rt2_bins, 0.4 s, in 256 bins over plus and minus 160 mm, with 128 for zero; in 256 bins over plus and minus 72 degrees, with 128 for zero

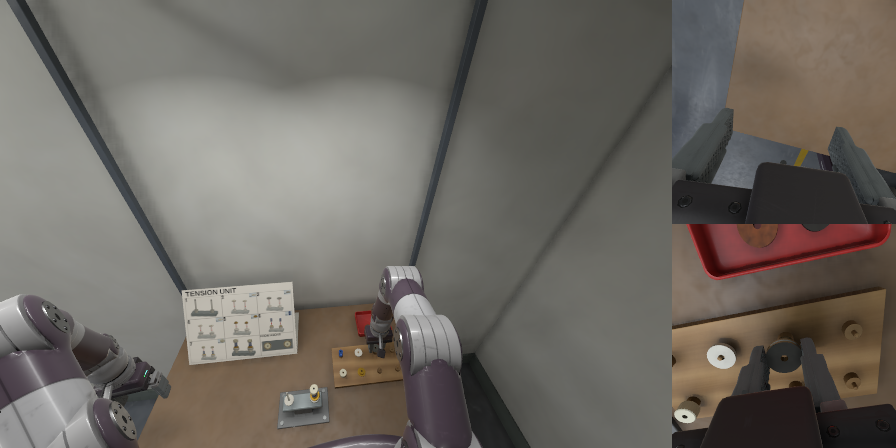R 445 -278 54, 0 1 -100, -13 -99 0, 33. L 381 428 238, 0 0 -100, 0 -100 0, 94. Base. Camera 31 -20 959, 81 -19 -56, -23 -97 0

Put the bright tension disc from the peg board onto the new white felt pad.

0 112 178 166 128 127 128 182 128 128 128 128 128 128 0 128 128 128
